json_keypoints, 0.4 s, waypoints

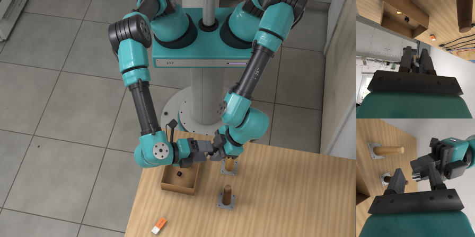R 686 -11 205, -25 91 -34, -9 33 94, 54. L 690 22 196, 15 -55 -82, 97 26 0, 21. Camera 1360 -14 1526, -52 -6 -85, -4 100 -4
{"right": {"points": [715.7, -120.3, 245.3, 689.4, -23.5, 169.6, 683.1, 0.9, 239.4]}, "left": {"points": [672.1, 88.6, 293.9, 709.5, 27.3, 195.7, 669.9, 16.8, 195.7]}}

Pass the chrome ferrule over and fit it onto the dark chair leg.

{"right": {"points": [717.9, -128.2, 247.3, 691.9, -32.4, 169.1, 685.2, -6.1, 244.0]}, "left": {"points": [671.9, 89.1, 293.4, 699.7, 25.7, 194.8, 679.9, 20.3, 194.9]}}
